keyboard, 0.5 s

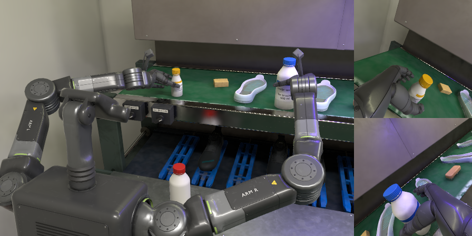R 385 454 1143, -33 39 86, 93 0 36, 96, tips 15 -12 123, 21 106 124, 4 106 125, -13 107 122, -28 104 102. L -34 495 1293, 84 46 30, 34 0 -94, 74, tips 15 -2 124, 21 -92 126, 4 -92 125, -12 -92 122, -27 -92 108. Camera 854, -2 45 89, 100 4 0

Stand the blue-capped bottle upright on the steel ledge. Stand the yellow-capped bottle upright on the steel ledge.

R> a4 f4 w8 L> d8 f4 w3
